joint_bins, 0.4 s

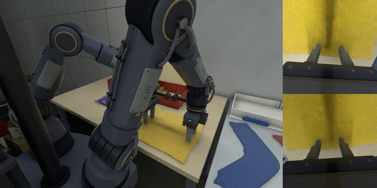R joints 6 4 -23 119 -21 50 -96, 311 -389 25, 0 0 -100, 98 -18 0, 48. L joints -69 57 -22 81 7 61 -51, 345 -188 25, 0 0 -100, -99 17 0, 48. Torso joints 363. Base. Camera -175 -413 433, 80 41 -44, 44 -90 -3

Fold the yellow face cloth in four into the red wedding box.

130 130 127 130 129 123 127 111 129 130 129 128 128 126 127 111 128 128 128 128
